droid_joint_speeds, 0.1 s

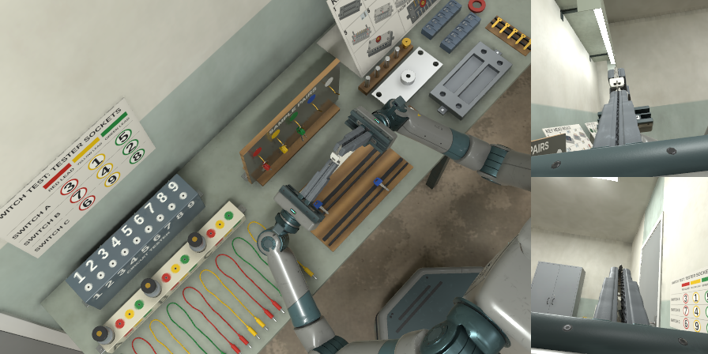R joints 25 13 -23 98 -43 55 99, 568 25 336, 0 83 56, 100 0 0, 6. L joints 23 23 -21 95 145 -62 -84, 567 60 291, 0 -87 50, -100 0 0, 1. Torso joints 748. Base. Camera 185 508 1813, 30 -19 -94, -71 -70 -8

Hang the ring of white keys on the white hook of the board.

[0.00, 0.00, 0.00, -0.01, 0.00, 0.00, 0.00, 1.00, 0.00, 0.00, 0.00, 0.00, 0.00, 0.00, 0.00, 1.00, 0.000, 0.000, 0.000, 0.00]
